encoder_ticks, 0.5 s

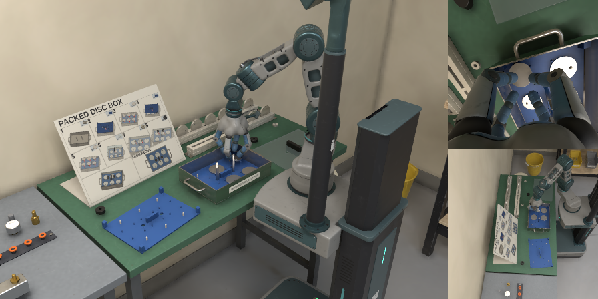R joints 65 -99 7 127 6 44 -83, 401 3 62, 7 -4 -100, -39 92 -7, 37, tips 0 -28 158, 27 0 158, 0 28 158, -28 0 157. Torso joints 577. Base. Camera -650 1221 1022, 57 -64 -51, -74 -67 0
2782,920,2130,3489,2116,2548,1106,37,0,-28,158,27,0,158,0,28,158,-28,0,157,577,0,0,2048

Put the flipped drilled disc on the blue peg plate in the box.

2781,922,2123,3486,2117,2558,1105,42,0,-29,157,29,0,157,0,29,157,-29,0,157,577,0,0,2048
